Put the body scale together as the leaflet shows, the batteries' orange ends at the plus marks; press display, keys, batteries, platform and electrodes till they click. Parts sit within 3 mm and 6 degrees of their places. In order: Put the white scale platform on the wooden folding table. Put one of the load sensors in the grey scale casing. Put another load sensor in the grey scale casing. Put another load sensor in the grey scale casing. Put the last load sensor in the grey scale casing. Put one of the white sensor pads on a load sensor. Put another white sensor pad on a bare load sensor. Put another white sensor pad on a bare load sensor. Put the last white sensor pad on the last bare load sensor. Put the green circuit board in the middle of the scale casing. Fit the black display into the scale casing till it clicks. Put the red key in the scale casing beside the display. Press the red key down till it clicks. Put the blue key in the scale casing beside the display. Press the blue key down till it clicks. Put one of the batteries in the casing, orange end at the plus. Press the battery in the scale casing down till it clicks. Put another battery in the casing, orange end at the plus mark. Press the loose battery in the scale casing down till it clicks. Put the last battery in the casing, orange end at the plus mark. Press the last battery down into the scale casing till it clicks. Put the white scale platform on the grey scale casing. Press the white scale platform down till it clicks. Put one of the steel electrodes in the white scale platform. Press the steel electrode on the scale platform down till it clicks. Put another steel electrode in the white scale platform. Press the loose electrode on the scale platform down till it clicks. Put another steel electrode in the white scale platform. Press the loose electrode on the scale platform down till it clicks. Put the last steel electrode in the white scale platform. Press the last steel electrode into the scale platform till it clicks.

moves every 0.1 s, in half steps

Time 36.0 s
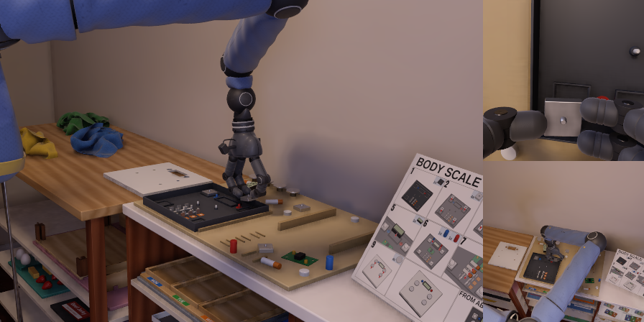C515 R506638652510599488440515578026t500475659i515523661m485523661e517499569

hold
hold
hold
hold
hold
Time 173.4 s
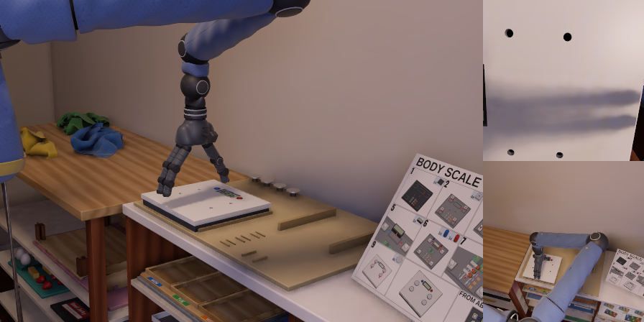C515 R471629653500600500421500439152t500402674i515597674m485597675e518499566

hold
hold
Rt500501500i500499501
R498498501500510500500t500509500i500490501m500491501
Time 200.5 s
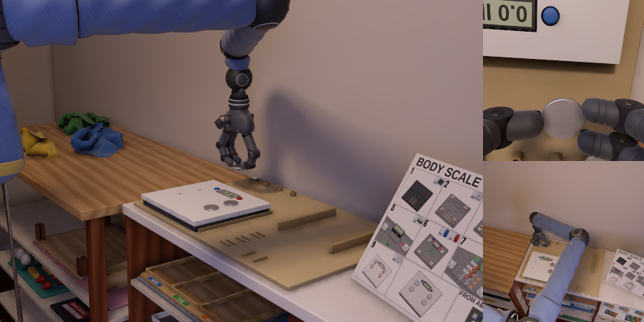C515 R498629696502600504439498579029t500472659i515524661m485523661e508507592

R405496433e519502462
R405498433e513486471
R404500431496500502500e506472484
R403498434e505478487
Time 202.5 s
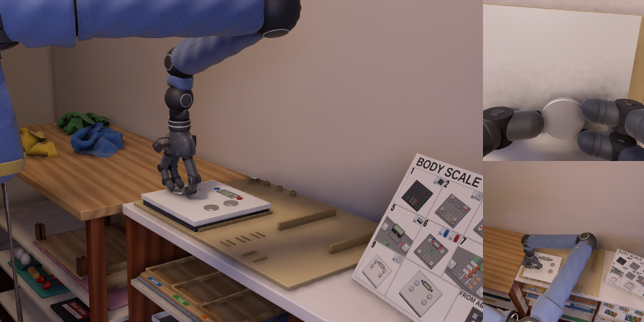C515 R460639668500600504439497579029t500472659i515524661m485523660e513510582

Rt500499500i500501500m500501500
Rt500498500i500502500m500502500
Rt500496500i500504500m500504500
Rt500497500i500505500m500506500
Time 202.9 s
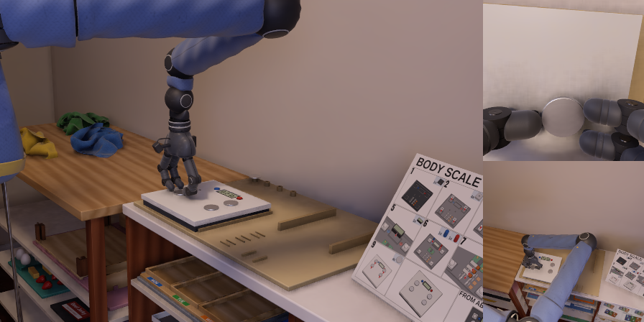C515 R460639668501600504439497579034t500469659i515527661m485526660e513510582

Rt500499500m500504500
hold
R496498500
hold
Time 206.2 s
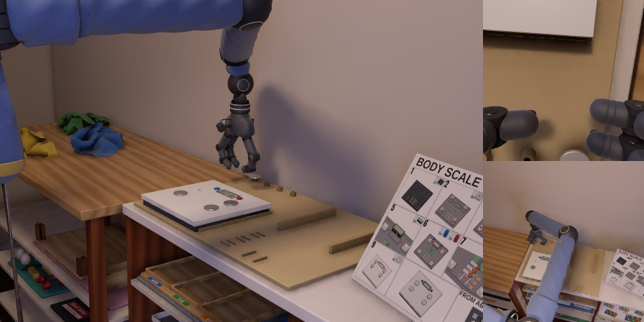C515 R500635710499600501439499579041t500467659i515531660m485531660e500508607

R559498580
R555500576504500498500e442526577
R538510555e452526557
R521518530504500498500e469528537
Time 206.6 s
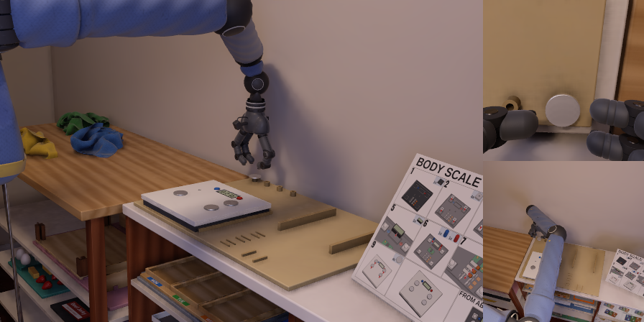C515 R512637725499600503439497579041t500467659i515531660m485531660e489512621

R507514510
hold
hold
hold
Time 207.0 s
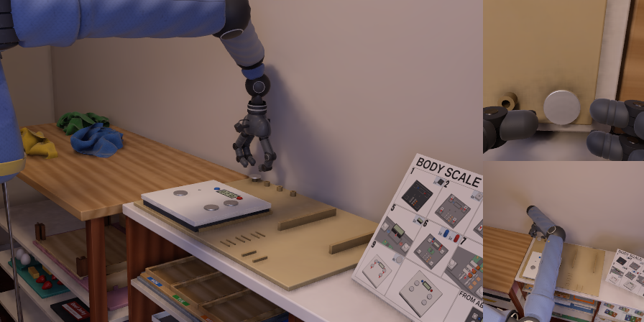C515 R513637726499600504439496579041t500467659i515531660m485531660e488514622

R496510500
R497522499
R497526499
R497518499
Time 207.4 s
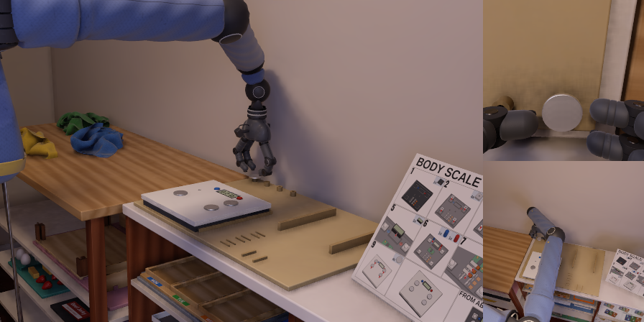C515 R513642726499600504439497579041t500467659i515531660m485531660e488516622

R496516500
R497514499
R497508499
R497502499
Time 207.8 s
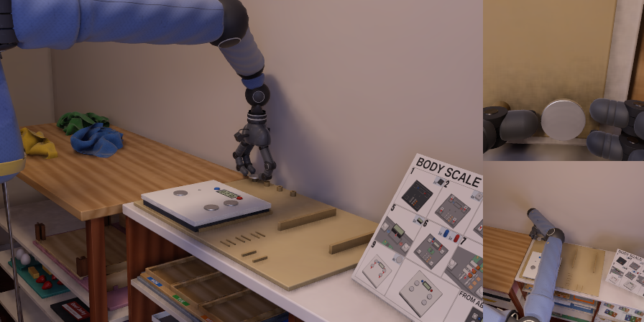C515 R513645726499600504439497579041t500467659i515531660m485531660e487519623

hold
Rt500509500i500491500m500491500
Rt500513500i500488500m500488500
Ri500488500m500488500
Rt500498499i500500499m500500499
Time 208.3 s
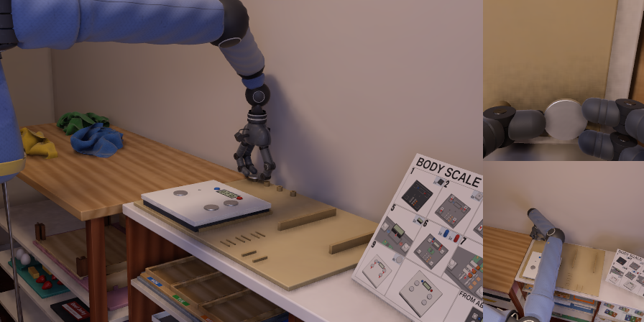C515 R513645726500600504439497579028t500473660i515524661m485524661e487519622

Rt500499497i500499497m500500497
Rt500500497
Rt500504498i500497499m500498499
hold
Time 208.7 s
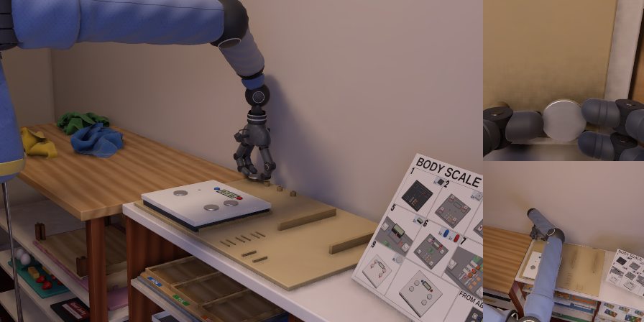C515 R513645726500600504439497579029t500472658i515524659m485524659e487519623

hold
R496486500i500498500
R496472500
R495448498
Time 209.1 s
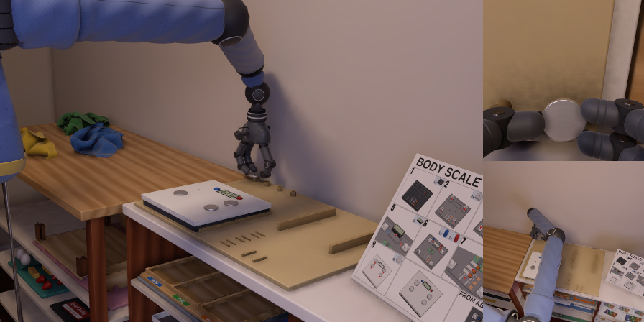C515 R513643726500600504439497579028t500473658i515523660m485523660e488517622

R489434492
R471442463
R449462436499500498500e547464441
R436482420e549474432
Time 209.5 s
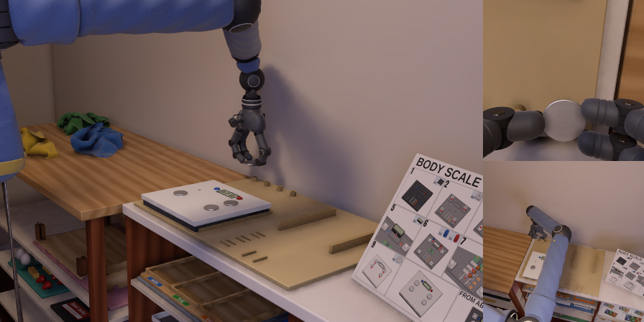C515 R509633721500600504439497579028t500473658i515523660m485523660e496508613

R430492416498500501500e544484436
R426504414496500502500e538500441
R429494419e534496446
R428500417e529502450
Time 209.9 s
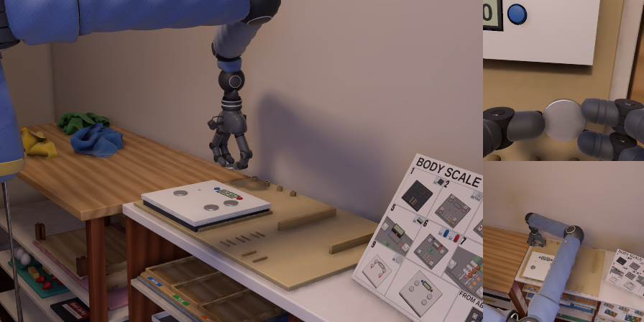C515 R495631704502600504439498579028t500473658i515523660m485523660e505504598

R427500415496500502500e527500451
R430500416e523502455
R434502423496500500500e518504464
R453512445e512512479
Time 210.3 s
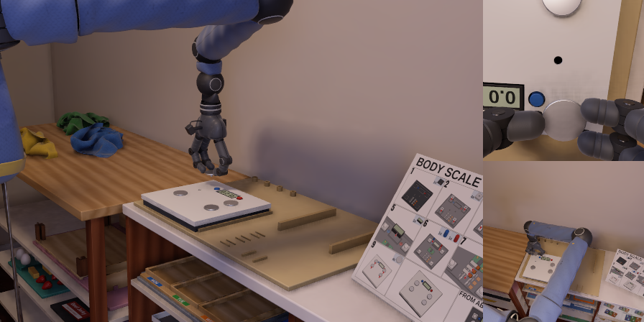C515 R479631684502600503439499579028t500473658i515523660m485523660e510504588

R473520471e506514490
R488518488e503514496
R494506496
hold
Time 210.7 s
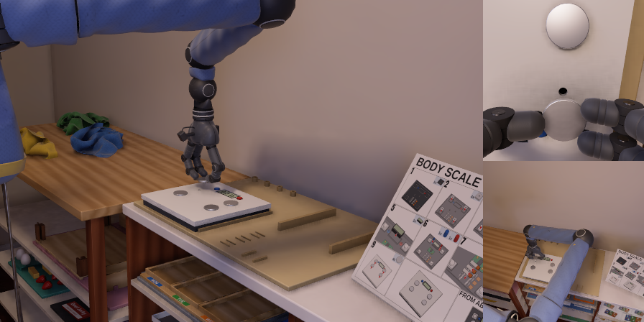C515 R475634680502600502439500579028t500473658i515523660m485523660e511505587

hold
R487504491500500504500
R480512483501500506500
R482516482500500504500
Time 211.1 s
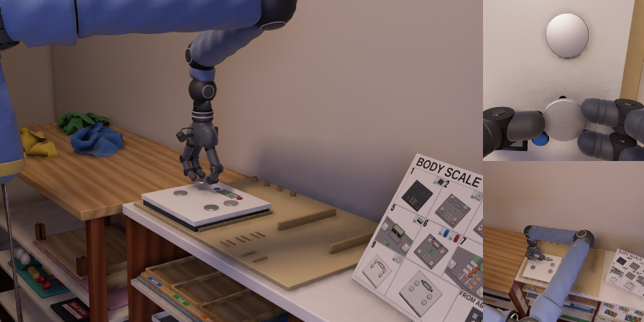C515 R474635679499600502439498579028t500473658i515523660m485523660e512507585

R488514488t500502500i500497499
R491516495
R496514500i500498499
R498508501t500501500i500499500m500499500
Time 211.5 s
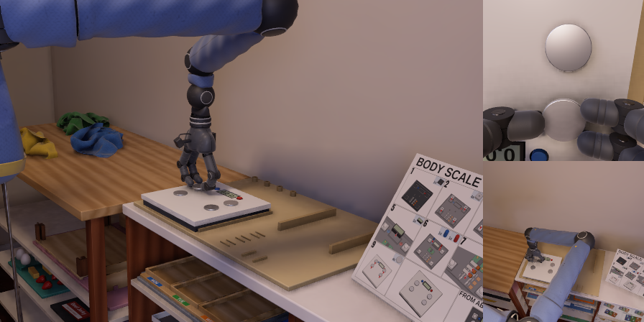C515 R472639677498600502439498579028t500473659i515523660m485523660e512510585

R497502499t500499499i500501500m500501500
Rt500498499i500503500m500503500
Rt500496499i500504500m500504500
Ri500504500m500504500
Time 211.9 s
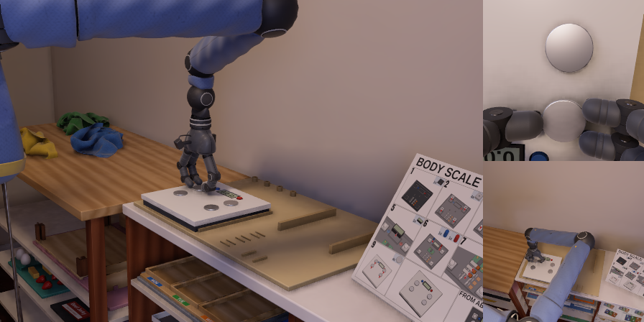C515 R472640677498600502439498579032t500471658i515525660m485525660e512510585

Rt500498500i500504500m500503500
hold
Rt500500501
Rm500501500
hold
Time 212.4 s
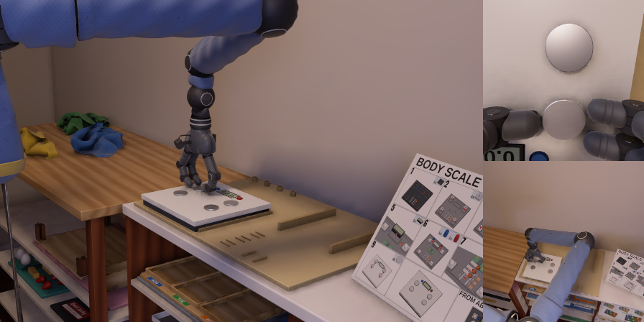C515 R472640677498600502439498579037t500469659i515529660m485528660e512510585

Rt500501500
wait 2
R504486494497500499500
R510478484496500497500
R515482477495500494500
R515496477492500493500
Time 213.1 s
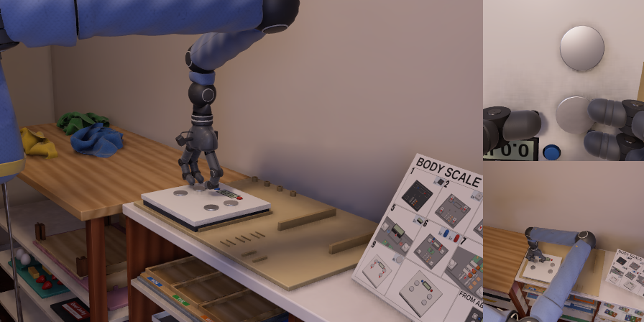C515 R474637674500600500439501579037t500470659i515529660m485529660e513507583

R509512487
R503524496e497512508
R498530501
R497530499
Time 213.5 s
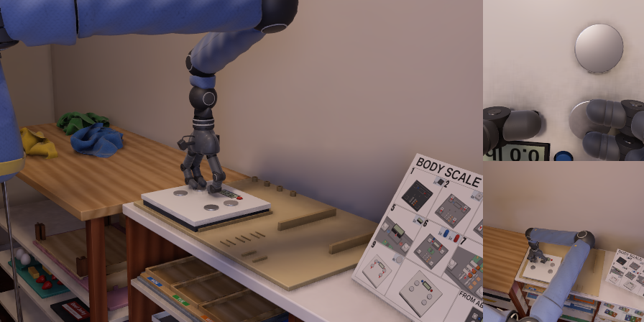C515 R476640673502600498439503579035t500470659i515527658m485527658e512508585

R498528496m500502503
Ri500503505m500504505
R502524495i500504506
Ri500505506m500505506
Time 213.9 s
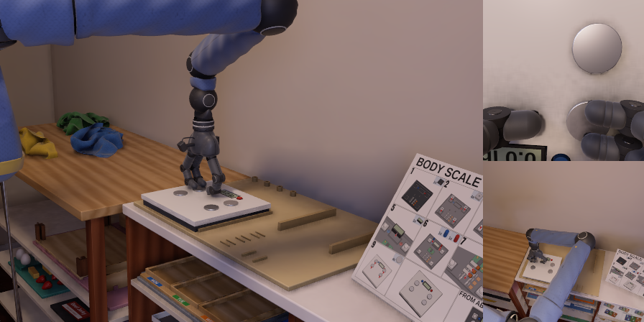C515 R476641673501600499439501579034t500470659i515527656m485526656e513509584

R502520495i500505507m500506507
R500500496i500506508
R499476494t500495500i500511507m500511507
R493450490t500491506i500521516m500522516
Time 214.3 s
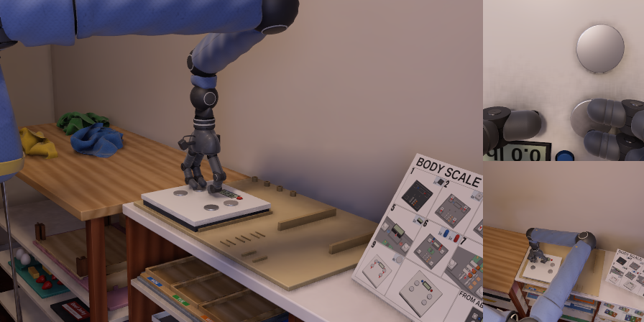C515 R476639672501600498439502579039t500469659i515531662m485531662e513508583

R483424484t500488511i500516512m500515511e500442491
R474410470500500500500t500490511i500507507m500506507e496406487
R469410459i500497500m500497500e498408474
R466412454501500502500t500495503e505432460
